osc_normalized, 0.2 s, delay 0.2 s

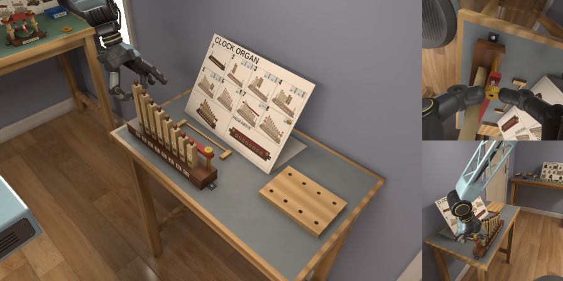R 643 200 137, 1 -37 -93, 99 15 -6, 17, tips 0 -22 158, 30 109 169, 0 18 160, -30 110 169. Camera 124 -609 796, 54 49 -68, 67 -74 0

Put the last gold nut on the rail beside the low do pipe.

[0.005, -0.001, -0.024, 0.000, 0.000, 0.000, 0.97, 0.000, 0.000, 0.000, 0.000, 0.000, 0.000, 0.000, 0.000, 0.000, 0.000, 0.000, 0.000]
